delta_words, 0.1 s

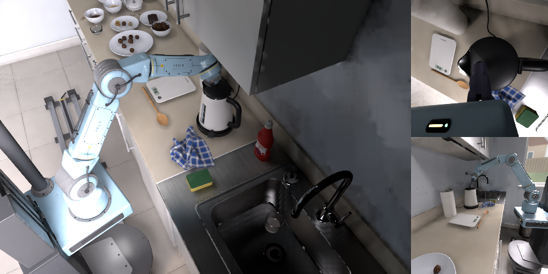R 46 865 986, 19 81 55, 83 17 -53, 0. Base. Camera 2025, 0 78 62, 100 -1 0

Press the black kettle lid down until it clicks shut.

R left 3 down 7 away 2 tipaway 0
